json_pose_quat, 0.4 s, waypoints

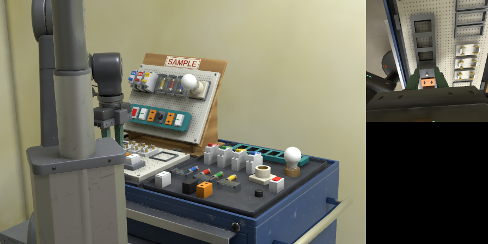R 503 -213 62, 0 0 -100, 54 -84 0, 35. Base. Camera -986 140 547, 90 -34 -26, -36 -93 -2
{"arm": {"position": [0.503, -0.213, 0.062], "rotation": [0.001, 0.959, 0.283, 0.000], "gripper": 0.035}, "base": [0.000, 0.000, 0.000]}

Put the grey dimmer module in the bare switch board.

{"arm": {"position": [0.502, -0.212, 0.041], "gripper": 0.025}}
